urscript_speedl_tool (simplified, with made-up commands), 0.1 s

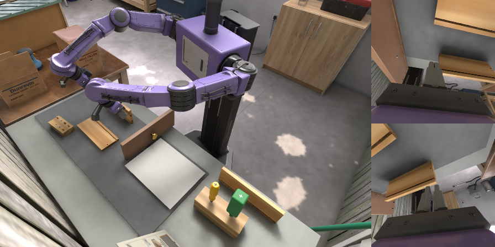R -421 718 895, 46 82 33, -53 -5 85, 10. L -261 734 714, 26 93 28, -74 0 67, 0. Base. Camera 1624, 3 74 67, 100 -4 0

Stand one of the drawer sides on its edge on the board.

right: speedl(in_tool([-0.032, -0.042, 0.011, 0.30, 0.15, 0.60]), a=5)
right: rq_move(209)
left: speedl(in_tool([0.063, -0.020, 0.014, -0.01, 0.72, 0.02]), a=5)
left: rq_move(243)
set_base([0.000, 0.000, 0.00])
